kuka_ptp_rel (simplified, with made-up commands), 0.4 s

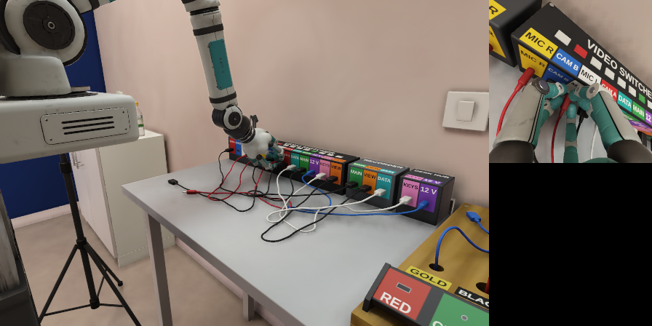R joints -9 51 115 14 -35 104, 678 58 62, 75 -3 -66, -24 -94 -23, 26, tips 0 -21 146, 9 -3 141, 11 17 146, -12 18 146, -20 -8 146. Torso joints 807. Base. Camera -31 -608 350, 62 72 -29, 75 -66 -3

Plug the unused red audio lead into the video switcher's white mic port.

PTP_REL {A1 -0.19, A2 -1.65, A3 1.49, A4 0.29, A5 0.14, A6 -0.14}
GRIP(42.5)
SET_thumb({thumb_x 0.0, thumb_y -1.9, thumb_z 0.0})
SET_index({index_x 10.2, index_y -4.0, index_z 1.5})
SET_ring({ring_x -1.0, ring_y 1.4, ring_z -0.4})
SET_little({little_x -4.7, little_y -0.4, little_z -0.4})
